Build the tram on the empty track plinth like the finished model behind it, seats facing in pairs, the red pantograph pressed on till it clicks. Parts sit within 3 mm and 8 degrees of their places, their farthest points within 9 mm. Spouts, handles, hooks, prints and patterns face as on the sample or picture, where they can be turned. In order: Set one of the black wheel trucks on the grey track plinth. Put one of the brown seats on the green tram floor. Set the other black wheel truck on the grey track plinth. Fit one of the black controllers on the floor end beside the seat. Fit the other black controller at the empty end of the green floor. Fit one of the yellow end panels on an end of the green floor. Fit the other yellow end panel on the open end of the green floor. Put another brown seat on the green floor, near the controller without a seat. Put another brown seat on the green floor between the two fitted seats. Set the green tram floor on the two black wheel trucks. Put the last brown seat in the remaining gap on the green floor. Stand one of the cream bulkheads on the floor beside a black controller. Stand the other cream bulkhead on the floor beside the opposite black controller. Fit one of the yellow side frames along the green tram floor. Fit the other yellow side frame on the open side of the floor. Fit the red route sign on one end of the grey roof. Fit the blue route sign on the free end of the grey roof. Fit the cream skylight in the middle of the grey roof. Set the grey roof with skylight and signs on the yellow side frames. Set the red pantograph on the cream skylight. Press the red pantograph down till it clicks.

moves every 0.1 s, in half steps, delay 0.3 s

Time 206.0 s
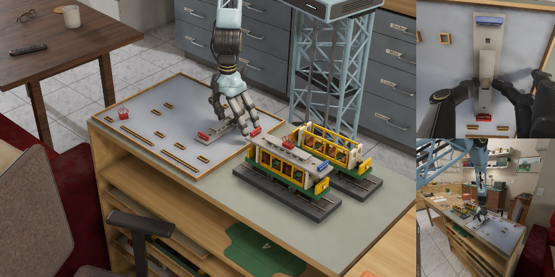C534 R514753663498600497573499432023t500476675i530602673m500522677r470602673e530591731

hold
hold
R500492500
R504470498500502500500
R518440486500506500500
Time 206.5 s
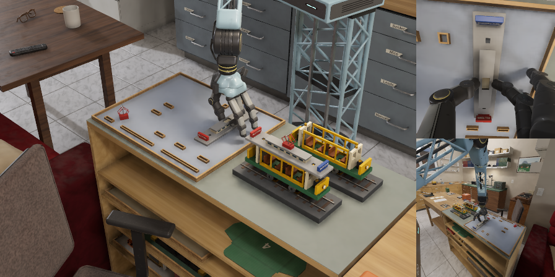C534 R513754663499600497573499432023t500476675i530594676m500522677r470594676e530591730

R536420470500512500500
R557420453500526500500
R571432441500542500500
R577440435500554500500
R579444435500558500500
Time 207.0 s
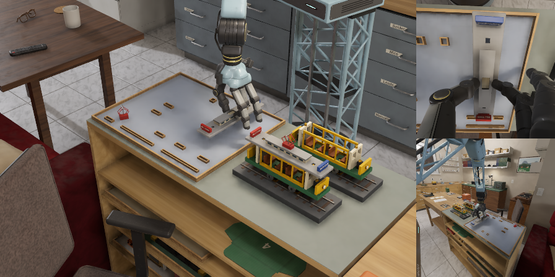C534 R517744661499600497570499429023t500476675i530594676m500522677r470594676e535585732

R579448437500558500500
R581448435500556500500
R581448435500556500500
R579448435500556500500
R579448435500556500500
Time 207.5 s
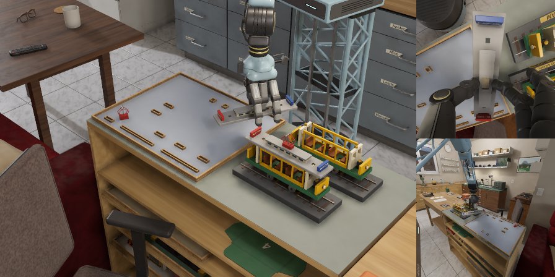C534 R538728643498600498527499404023t500476675i530594676m500522677r470594676e554578726

R581450435500556500500
R581452435500556500500
R581456435500556502500
R583460431500558502500
R585468431498556500500
